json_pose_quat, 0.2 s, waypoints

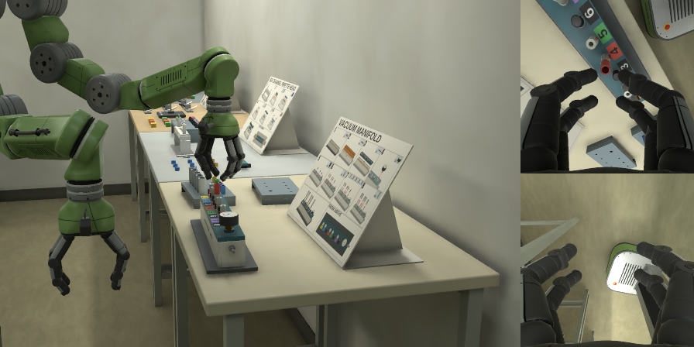R 367 -462 934, 0 0 -100, -96 -27 0, 68, tips 18 -42 146, 18 42 146, -18 42 146, -18 -42 147. L 554 20 1011, 0 0 -100, -91 41 0, 23, tips 19 19 147, 18 -19 147, -18 -19 147, -18 19 147. Base. Camera 680 -1531 1384, -2 97 -23, 100 2 0
{"right": {"position": [0.367, -0.462, 0.934], "rotation": [0.002, 0.797, -0.604, -0.001], "gripper": 0.068, "thumb": [0.018, -0.042, 0.146], "index": [0.018, 0.042, 0.146], "middle": [-0.018, 0.042, 0.146], "ring": [-0.018, -0.042, 0.147]}, "left": {"position": [0.554, 0.020, 1.011], "rotation": [0.001, 0.542, -0.840, 0.000], "gripper": 0.023, "thumb": [0.019, 0.019, 0.147], "index": [0.018, -0.019, 0.147], "middle": [-0.018, -0.019, 0.147], "ring": [-0.018, 0.019, 0.147]}, "base": [0.000, 0.000, 0.000]}

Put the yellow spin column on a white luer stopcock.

{"right": {"rotation": [0.002, 0.797, -0.604, 0.000]}, "left": {"position": [0.552, 0.052, 1.023], "rotation": [0.002, 0.543, -0.840, -0.001], "index": [0.018, -0.020, 0.147]}}
